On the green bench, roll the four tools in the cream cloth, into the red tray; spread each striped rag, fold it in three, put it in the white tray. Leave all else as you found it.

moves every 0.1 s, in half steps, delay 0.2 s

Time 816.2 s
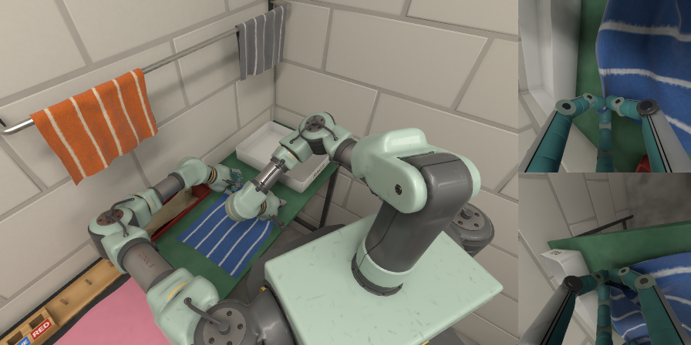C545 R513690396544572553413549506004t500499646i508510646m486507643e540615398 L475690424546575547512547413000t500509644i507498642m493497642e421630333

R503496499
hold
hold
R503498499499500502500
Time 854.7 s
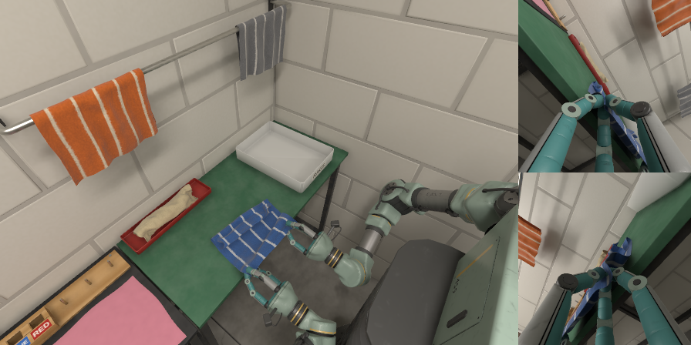C545 R520691379422487561489599508000t500492647i505505648m495504647e609673393 L489691340422487562510401492000t500508648i506496648m495495648e493667258

R473426523486500481500e479444539 L472428521486500481500
R471424522486500481500e478442536 L469428522486500481500
R470424524485502483500e478446532 L469426522486498481500
R470424524487500484500 L468426524487498484500
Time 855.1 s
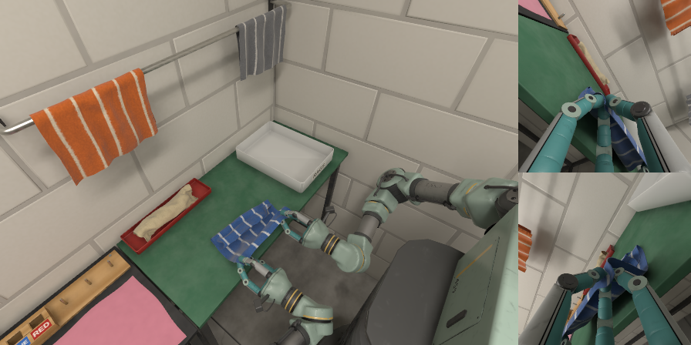C545 R515681383421500562500600500000t500492647i505505648m496504647e606665399 L484680344421500562500400500000t500508648i506496648m495496648e486657259

R470426524487500484500 L468426524487500484500
R471426527489500485500 L468426524489500485500
R471426527489500485500 L468426524489500485500
R471424527488500486500 L470426524488500486500e477426512
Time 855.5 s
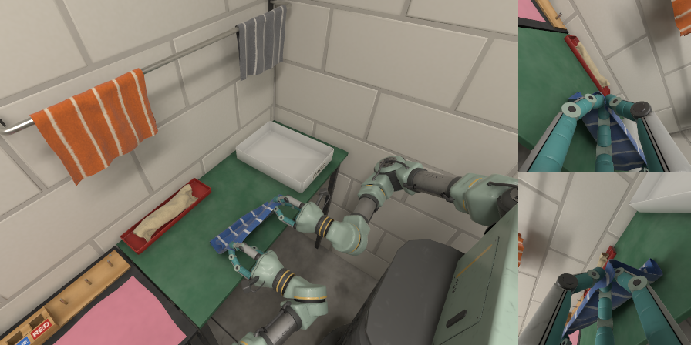C545 R510669387422512561510599492000t500492647i505505648m496504647e602656404 L479669348422512561490401507000t500508648i506496648m495496648e481646260

R471424527488500486500 L469426526488500486500e479420515
R470426529488502486500 L469426526488500486500e481420514
R470426529489502485500 L468426525489500485500e486420513
R469426528491500485500 L468426525489500485500e487420510
